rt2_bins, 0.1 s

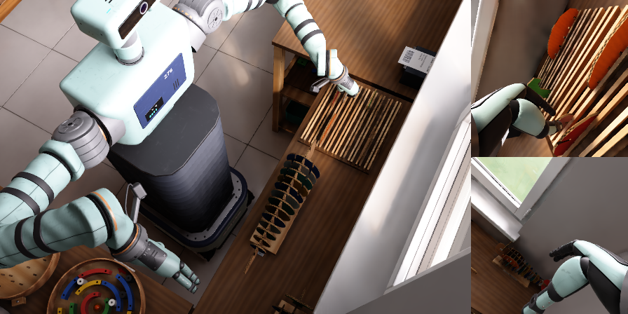R 430 -332 1279, 0 0 -100, 100 0 0, 81, tips 13 -10 103, 18 89 104, 3 90 105. L 425 461 811, -16 29 -94, -98 -14 13, 5, tips 13 -27 105, 13 -52 106, 5 -37 62. Base. Camera 649 -350 2091, -28 30 -91, 81 58 -7

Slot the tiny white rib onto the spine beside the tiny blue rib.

0 128 128 128 128 128 128 0 128 128 128 128 128 128 128 128 128 128 128 126 128 128 128 245 128 126 128 128 130 128 128 128 128 128 128 128
